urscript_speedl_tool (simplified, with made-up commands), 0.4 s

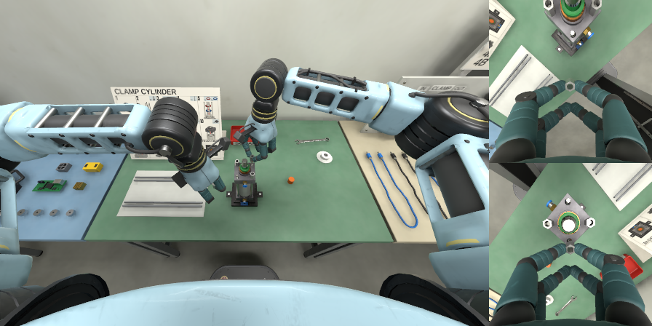R 37 401 324, -7 100 -6, -70 -1 72, 7, tips 19 -12 130, 19 12 130, -19 6 128, -19 -6 128. L -92 392 199, 7 100 6, 70 0 -72, 7, tips 19 11 130, 19 -12 130, -19 -5 128, -19 7 128. Base. Head 0 54. Camera 618, 0 81 58, 100 0 0

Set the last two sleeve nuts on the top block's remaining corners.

right: speedl(in_tool([0.000, -0.001, 0.031, 0.00, 0.00, 0.00]), a=5)
right: rq_move(255)
right: set_thumb([0.000, 0.000, 0.000])
right: set_index([0.000, 0.000, 0.000])
right: set_middle([0.000, 0.000, 0.000])
right: set_ring([0.000, 0.000, 0.000])
left: speedl(in_tool([0.000, 0.000, 0.000, 0.00, 0.00, 0.00]), a=5)
left: rq_move(255)
left: set_thumb([0.000, 0.000, 0.000])
left: set_index([0.000, 0.000, 0.000])
left: set_middle([0.000, 0.000, 0.000])
left: set_ring([0.000, 0.000, 0.000])
set_base([0.000, 0.000, 0.000])
set_head([0.00, 0.00])
